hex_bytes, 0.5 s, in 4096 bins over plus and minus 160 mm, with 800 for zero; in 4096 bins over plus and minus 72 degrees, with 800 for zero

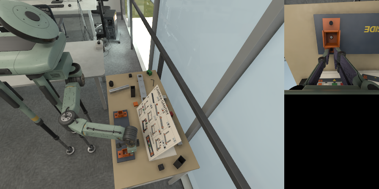R -35 898 288, 1 100 -1, -19 1 98, 13. Base. Camera 939, 3 76 65, 100 -4 0

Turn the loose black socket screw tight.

80080080D7F580A81CFFF800800800
